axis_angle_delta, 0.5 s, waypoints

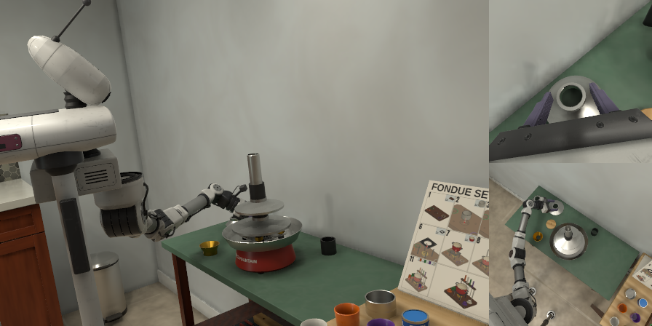R 819 468 48, 75 -31 -58, -38 -93 0, 70. Base. Camera 124 -1309 652, 34 92 -19, 93 -36 -11

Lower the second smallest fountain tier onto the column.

position: 0.2 0.0 -0.1; rotation: 0.72 -0.61 0.34 0.2; gripper: 4.0
base: 0.0 0.0 0.0
